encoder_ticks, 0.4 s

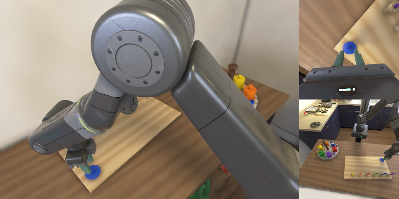R joints -42 51 74 0 55 160, 526 336 67, 0 0 -100, 88 -47 0, 33. Torso joints 503. Base. Camera 99 313 631, 68 -36 -64, -52 -85 -7
1566,2634,2889,2045,2671,3873,33,503,0,0,2048

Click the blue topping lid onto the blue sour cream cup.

1569,2662,2891,2045,2641,3870,32,503,0,0,2048
